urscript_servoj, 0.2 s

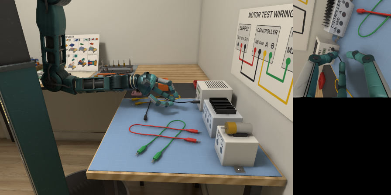R joints 45 -17 109 -121 -17 -56, 341 -338 59, 48 -73 -49, -19 46 -87, 26, tips 0 -21 152, 19 11 152, -18 11 152. Torso joints 641. Base. Camera -211 -781 364, 63 68 -39, 72 -69 -3
servoj([0.7881, -0.3036, 1.9074, -2.1061, -0.2996, -0.9768])
rq_move(210)
set_thumb([0.000, -0.021, 0.152])
set_index([0.019, 0.011, 0.152])
set_middle([-0.018, 0.011, 0.152])
set_torso([0.641])
set_base([0.000, 0.000, 0.0000])

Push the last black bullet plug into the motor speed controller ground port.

servoj([0.6938, -0.3191, 1.9642, -1.6999, -0.5083, -1.3881])
rq_move(209)
set_base([0.000, 0.000, -0.0002])
